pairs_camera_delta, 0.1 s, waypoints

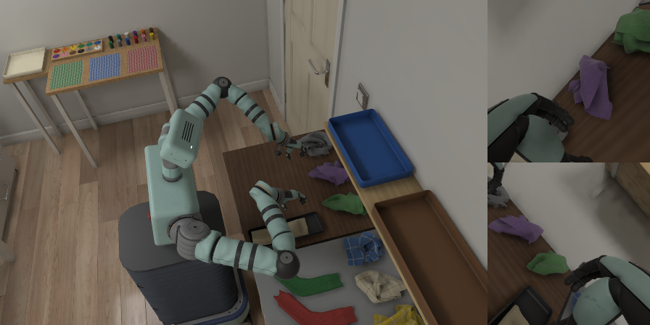R 195 164 1578, 25 58 78, 92 -39 0, 55, tips 13 6 105, 18 73 105, 4 73 105. L 234 -29 1824, 9 64 77, -97 22 -8, 45, tips 13 -11 104, 17 -68 105, 3 -68 105. Base. Camera 2262, -9 -64 -76

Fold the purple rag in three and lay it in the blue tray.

R: position x=+0 y=+0 z=+0 rotation rx=+0.0 ry=-0.2 rz=-0.6 grip=-1 thumb thumb_x=+0 thumb_y=-1 thumb_z=+0 index index_x=+0 index_y=+0 index_z=+0 middle middle_x=+0 middle_y=-1 middle_z=+0 | L: position x=+0 y=+0 z=+0 rotation rx=-0.2 ry=+0.1 rz=+0.0 grip=+1 thumb thumb_x=+0 thumb_y=+0 thumb_z=+0 index index_x=+0 index_y=+0 index_z=+0 middle middle_x=+0 middle_y=+0 middle_z=+0 | base forward=+18 left=-30 turn_left=+0.0
